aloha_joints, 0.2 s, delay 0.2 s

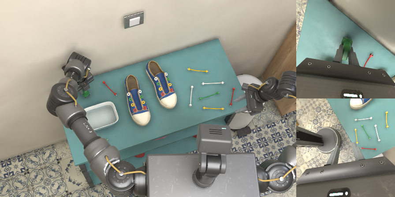R joints 111 55 -124 125 -41 12 70, 431 -231 1005, 0 50 -87, 100 0 0, 40. L joints 86 40 -118 62 -61 11 155, 589 453 838, 0 0 -100, 63 -77 0, 17. Torso joints 780. Base. Camera -225 220 2674, 38 -4 -92, -3 -100 3
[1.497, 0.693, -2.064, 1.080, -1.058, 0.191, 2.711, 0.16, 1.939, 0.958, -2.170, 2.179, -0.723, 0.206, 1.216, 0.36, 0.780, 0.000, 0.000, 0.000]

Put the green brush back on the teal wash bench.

[1.531, 0.712, -2.053, 1.115, -1.090, 0.193, 2.712, 0.32, 1.936, 0.957, -2.170, 2.174, -0.723, 0.211, 1.203, 0.36, 0.780, 0.000, 0.000, 0.000]
